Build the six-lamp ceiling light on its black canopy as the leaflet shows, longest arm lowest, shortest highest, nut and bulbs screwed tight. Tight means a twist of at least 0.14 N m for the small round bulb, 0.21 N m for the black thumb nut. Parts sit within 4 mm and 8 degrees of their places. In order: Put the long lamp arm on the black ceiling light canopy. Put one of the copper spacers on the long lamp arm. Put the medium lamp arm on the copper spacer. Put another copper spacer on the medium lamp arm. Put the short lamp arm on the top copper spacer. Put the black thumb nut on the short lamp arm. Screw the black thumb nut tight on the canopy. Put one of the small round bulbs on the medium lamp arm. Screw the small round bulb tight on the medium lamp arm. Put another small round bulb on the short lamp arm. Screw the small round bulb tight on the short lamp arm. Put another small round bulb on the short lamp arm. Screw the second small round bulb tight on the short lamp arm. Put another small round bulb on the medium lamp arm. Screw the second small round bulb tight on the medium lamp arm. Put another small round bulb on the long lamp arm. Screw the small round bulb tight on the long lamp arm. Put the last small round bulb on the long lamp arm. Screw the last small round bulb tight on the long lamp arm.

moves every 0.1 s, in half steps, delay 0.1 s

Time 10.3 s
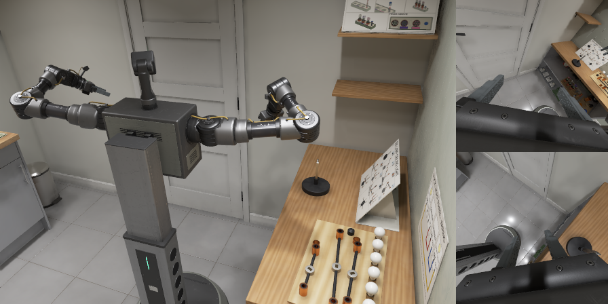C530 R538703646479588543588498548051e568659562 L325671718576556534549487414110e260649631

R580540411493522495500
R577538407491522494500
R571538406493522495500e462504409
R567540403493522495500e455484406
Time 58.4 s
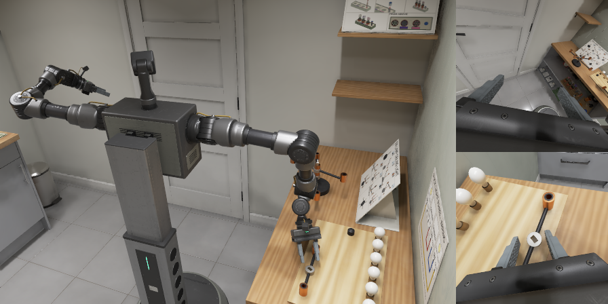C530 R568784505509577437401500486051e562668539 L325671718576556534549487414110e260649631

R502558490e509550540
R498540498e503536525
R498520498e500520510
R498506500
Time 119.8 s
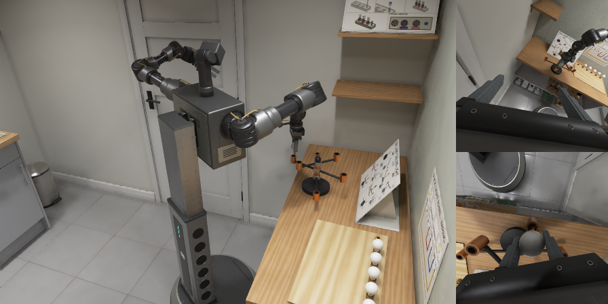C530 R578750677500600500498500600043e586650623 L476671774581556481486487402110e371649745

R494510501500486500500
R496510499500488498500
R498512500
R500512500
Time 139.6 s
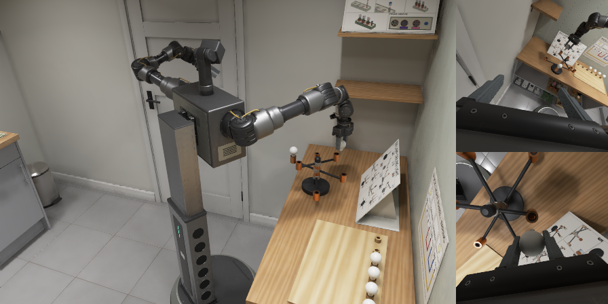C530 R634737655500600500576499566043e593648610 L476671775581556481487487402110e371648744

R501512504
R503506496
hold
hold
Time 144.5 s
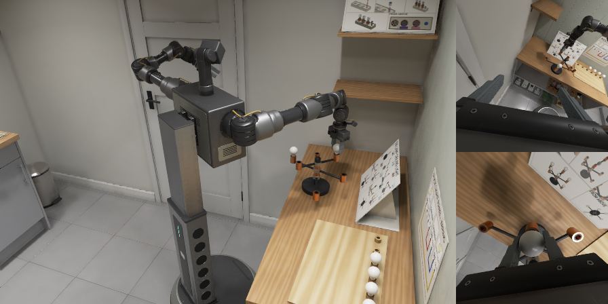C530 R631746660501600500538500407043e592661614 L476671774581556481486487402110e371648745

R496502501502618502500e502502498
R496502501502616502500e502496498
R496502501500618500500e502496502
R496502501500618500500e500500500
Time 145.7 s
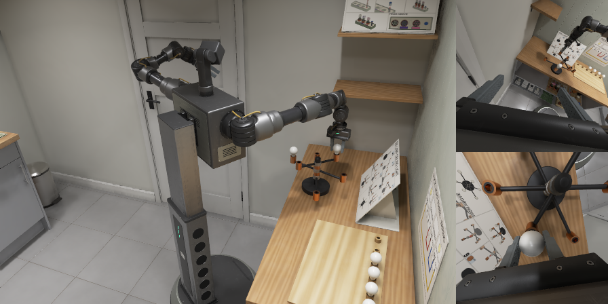C530 R631746660501600500420501560043e592661615 L476671774581556481486487402110e371649745

R500500502502612502500
R500500500502584502500
R500500502502554500500
R500500502502526500500
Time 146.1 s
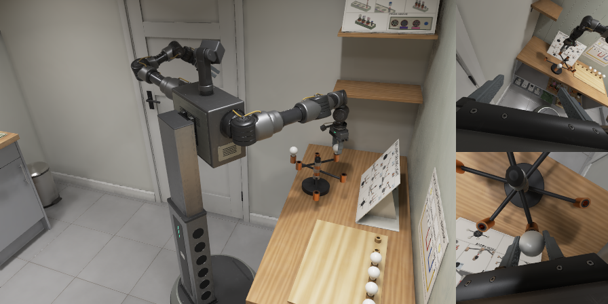C530 R631746660500600500477500597043e591663616 L476671775581556481486487402110e371648744

hold
hold
hold
R500500500502498500511
hold
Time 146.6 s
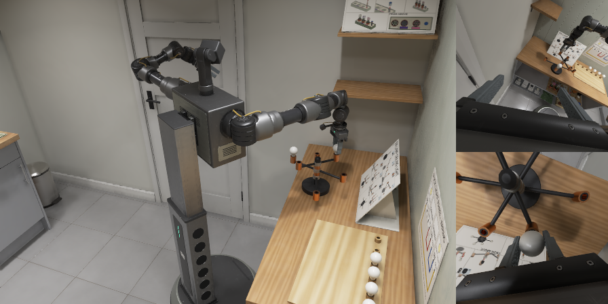C530 R631746660500600500485500599043e591663616 L476671774581556481486487402110e371648744

hold
hold
R500500500500496500500
R500500500500470500500
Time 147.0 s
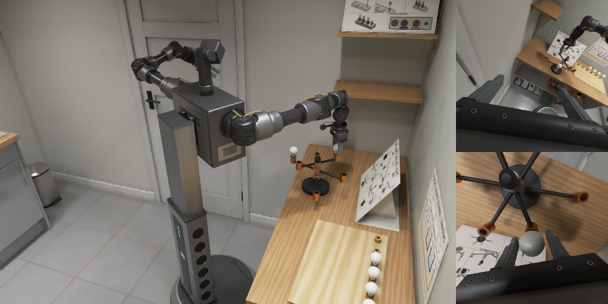C530 R631746660500600500484500599054e592663615 L476671774581556481486487402110e371648744

R500500500500442500500e503482496
R500500500500414500500
R500498500500398500500
R500500500500390500500
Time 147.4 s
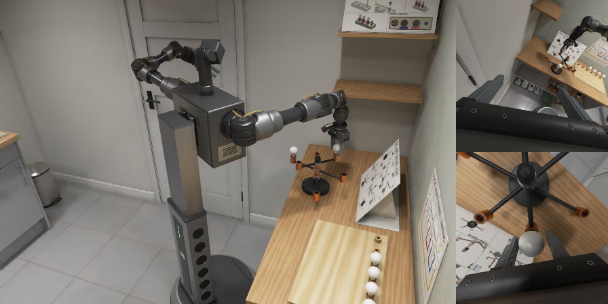C530 R631746660500600500448500585054e592661615 L476671774581556481486487402110e371648744

R500500500500388498500
R500500500500388498500
R500498500500390500500e502496500
R500500500500388500500
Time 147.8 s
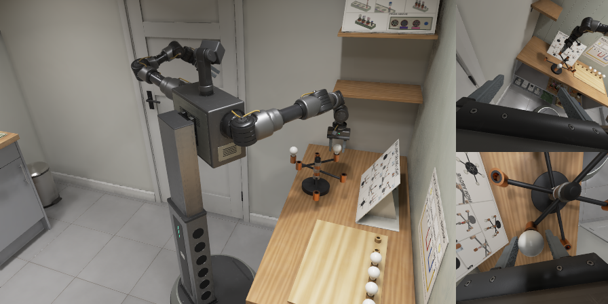C530 R631746660500600501402500521054e592656615 L476671775581556481486487402110e371648744

R500502500500388500500e500502502
R500500498500388498500e501500496
R498500500500388498500e501502496
R500498500500388500500e502498500
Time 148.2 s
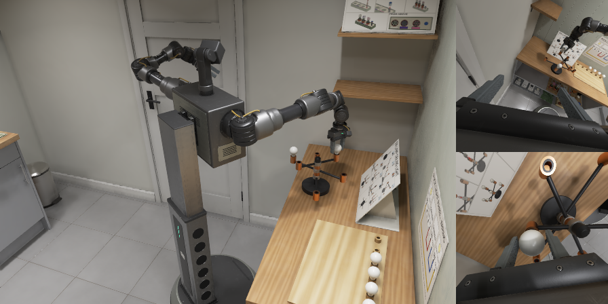C530 R631746660500600501418500442054e592657615 L476671775581556481486487402110e371648744

R500500500500388500500e502504502
R500500500500390498500e502502498
R500502498500390498500
R502500498500390500500e500498502
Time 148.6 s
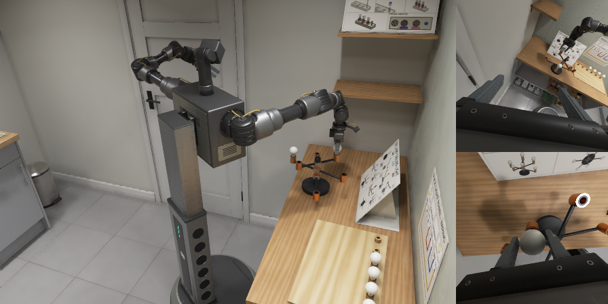C530 R631746660500600501487501401054e592657615 L476671774581556481486487402110e371648744

R500500500500388500500e500504502
R498500502500388500500e500504502
R500498500500394498500e500498498
R500500498500418498500
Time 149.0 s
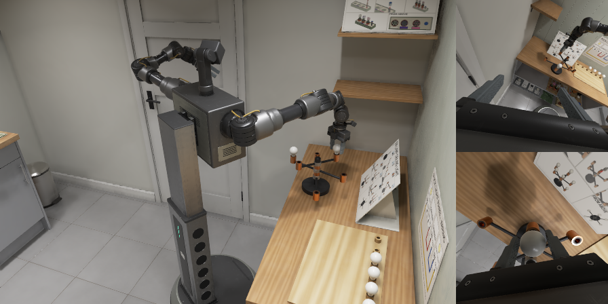C530 R631746660500600501563501422054e592657615 L476671774581556481486487402110e371648744

R500500498500448500481
R500498500500474500500e500504502
hold
hold
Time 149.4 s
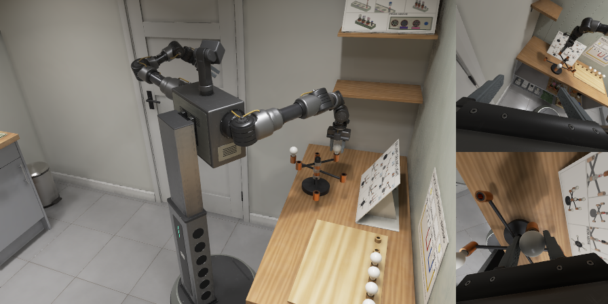C530 R631746660500600500590500456044e592656615 L476671774581556481486487402110e371648744

hold
hold
hold
R500498500500532500500
R498498500500566500500
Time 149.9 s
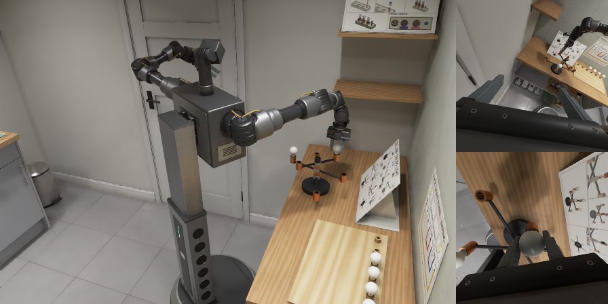C530 R631746660500600501590500456043e592657615 L476671774581556481486487402110e371648744

R498498500500592500500
R498500500500608500500
R498500500500616500500e499516504
R498500500500616502500e497506506 Le500500500
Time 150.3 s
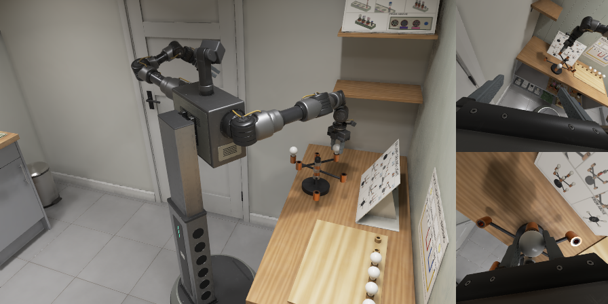C530 R631746660500600501548500412043e592660615 L476671774581556481486487402110e371648744

R498500500500616502500e499498504
R498500500500616500500
R498500500500618502500e499504504
R498500500500618502500e499498504
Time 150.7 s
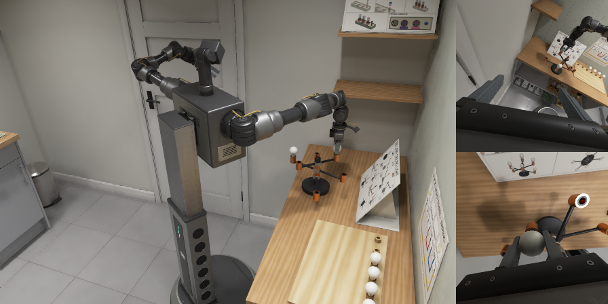C530 R631746660501600500466500406043e592661615 L476671775581556481486487402110e371648744

R498500500500618500500
R498500500500616500500e500502500
R498500500500618502500e502494502
R498500500500618502500e502494502
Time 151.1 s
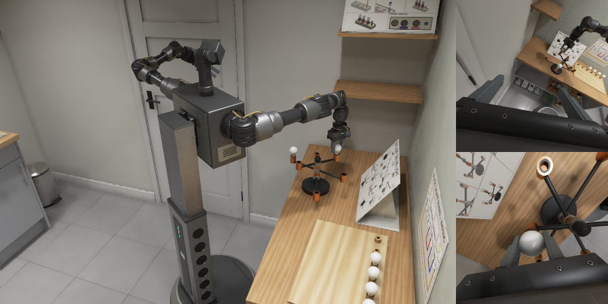C530 R631747660501600500406501465043e592662615 L476671775581556481486487402110e371648745

R498500500500618500500e500500500 Le498498500
R498500500500616500500e502498500
R498500500502600502500
R498500498500584502500e502504502
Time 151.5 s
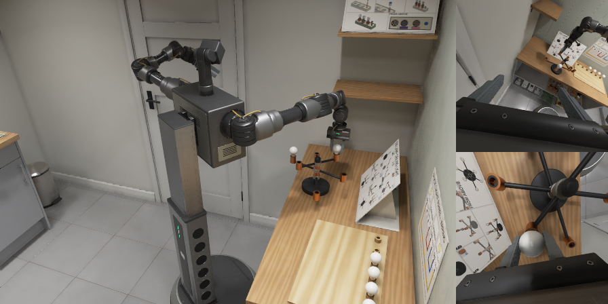C530 R631747660501600500412501548043e592661615 L476671775581556481486487402110e371648744

R498500498500566500500 Le500500500
R498498498500552500500
R498500498502540502500
R498500498502532502500
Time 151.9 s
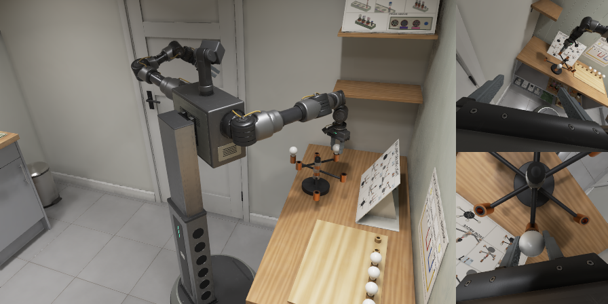C530 R631747660501600500446501584043e591661616 L476671775581556481486487402110e371648744

R498498498500518500500e502496498
hold
hold
hold
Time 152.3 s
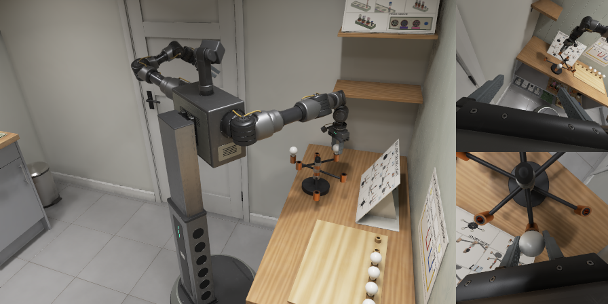C530 R631747660500600500459500591043e591661616 L476671775581556481486487402110e371648744

R498498500500502500520
hold
hold
hold
hold
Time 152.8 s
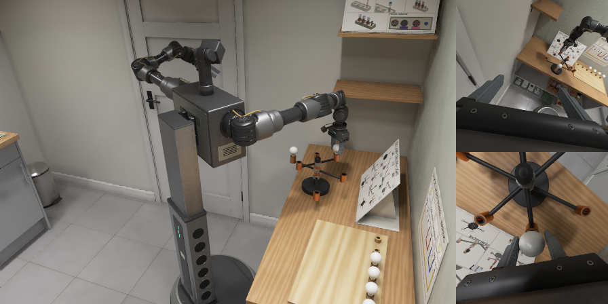C530 R631747660500600500459500591057e591661616 L476671774581556481486487402110e371648744

hold
R500498498
R500488498
R500470500
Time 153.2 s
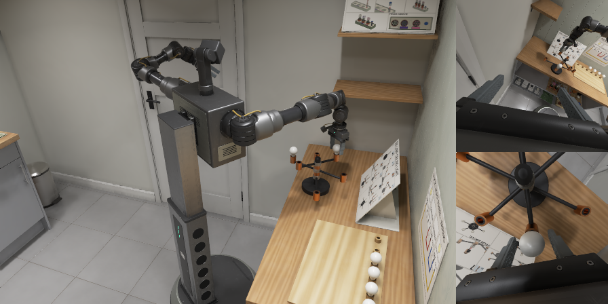C530 R631746660500600500459500591063e591661615 L476671775581556481486487402110e371648744

R500442500e499456496
R499422496e501436486
R497420471502498498500
R496436444503494494500
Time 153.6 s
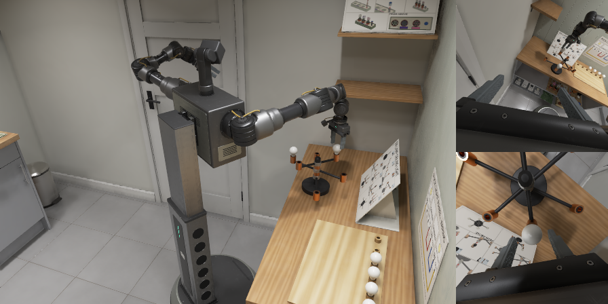C530 R631736660501600500459500591063e592653614 L476671775581556481486487402110e371648744

R500470423507490487500
R502504415512490480500
R503520407514488470500
R503524397516486460500
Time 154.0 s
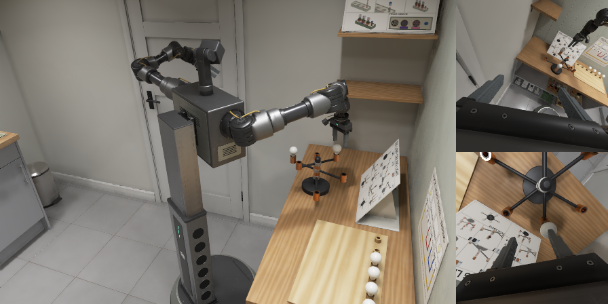C530 R631728646510599505454500589063e599645589 L476671774581556481486487402110e371648744

R502524391515486452500
R502524384510488449500
R504524381501488451500
R509524379493490460500e478528392
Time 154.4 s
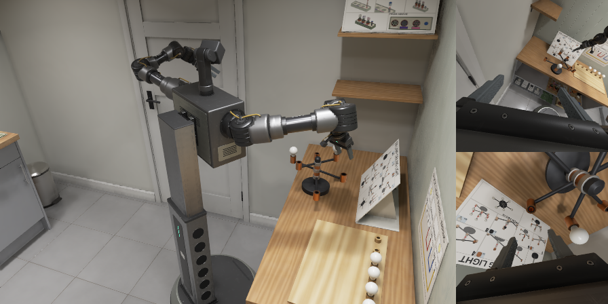C530 R632733623541590517447508585063e601650555 L476671774581556481486487402110e371648744

R509528379485492471500
R509528378479492482500
R507530375475494491500
R507528377474494497500
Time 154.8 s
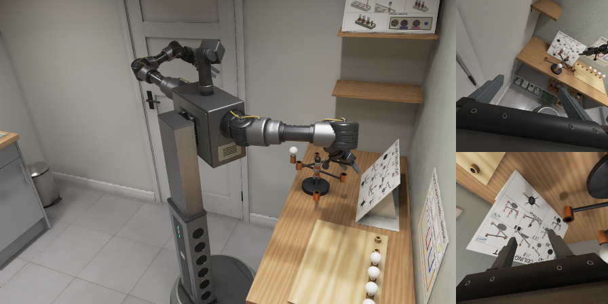C530 R634739597559580512445528579063e595656532 L476671774581556481486487402110e371648744

R505530375474494499500e458516423
R501530374474494499500
R495530375474494499500
R489530376475494501500
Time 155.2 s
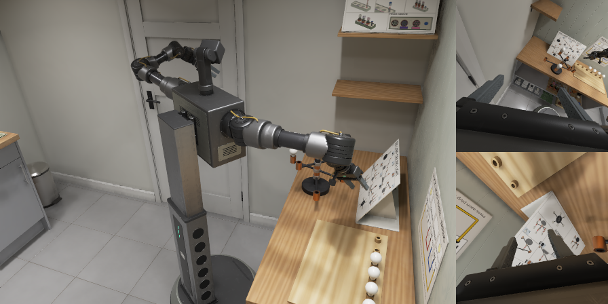C530 R635745571560580500443543570063e586660515 L476671774581556481486487402110e371648744

R483530377475496503500
R478528378475496503500
R474528379475494505500
R472528379476494510500
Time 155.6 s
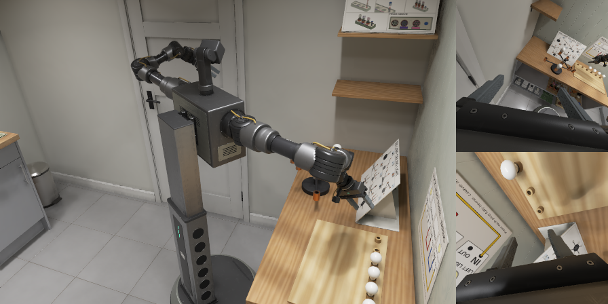C530 R632752545559580488439554558063e573665500 L476671774581556481486487402110e371648744

R474528381481494517500
R472532381487492528500
R471534383495490538500
R471534383503490547500
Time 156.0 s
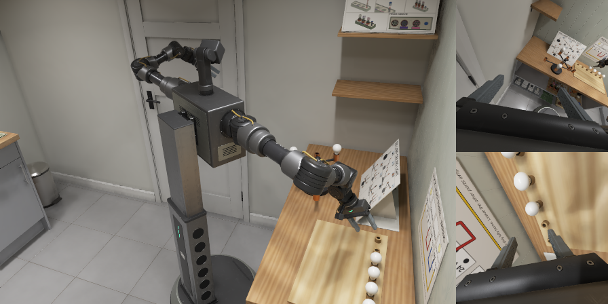C530 R626758519549584479429553547063e559668490 L476671774581556481486487402110e371648744

R473534387513488551500
R471534387519486552500
R472532389520486545500
R476530390520486534500
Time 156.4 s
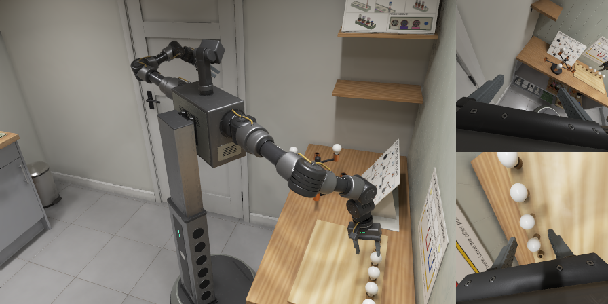C530 R620765494518598489411521542063e556668488 L476671774581556481486487402110e371648744

R484530401514488523500
R492532435506492509500
R496532467502496502500
R496522487
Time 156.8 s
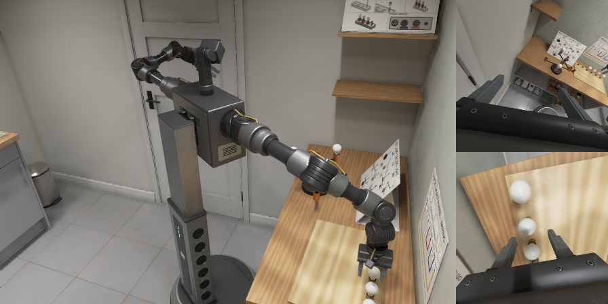C530 R616772474500600500406500535063e567669495 L476671774581556481486487402110e371648744

R498512498
hold
hold
hold
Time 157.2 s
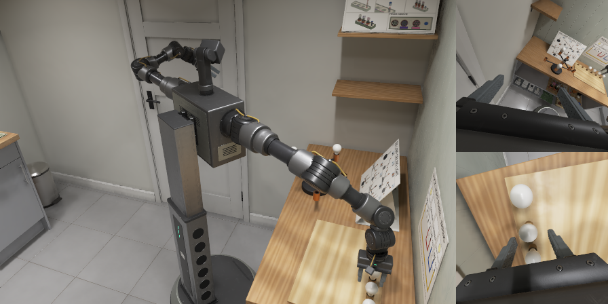C530 R616776473500600500406500534063e568671497 L476671774581556481486487402110e371648744

hold
hold
R504506499
R507514497
R511528498500498500500
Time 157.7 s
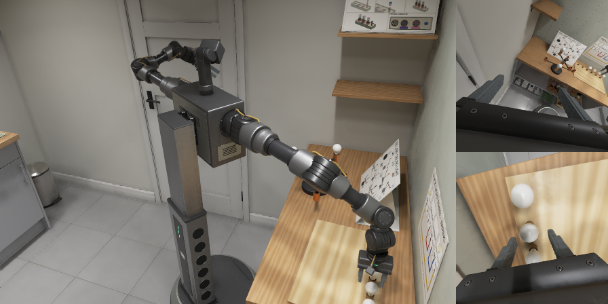C530 R616777473500600500406500534063e569671497 L476671774581556481486487402110e371648744

R513542498e522536523
R508548500e516544521
R502546498
R500528500
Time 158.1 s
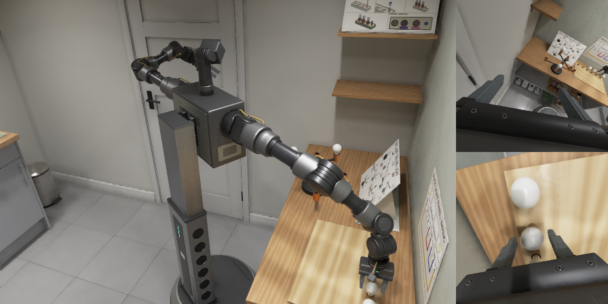C530 R618785473500600500406499533063e573678502 L476671774581556481486487402110e371648744

R498514500
hold
hold
hold
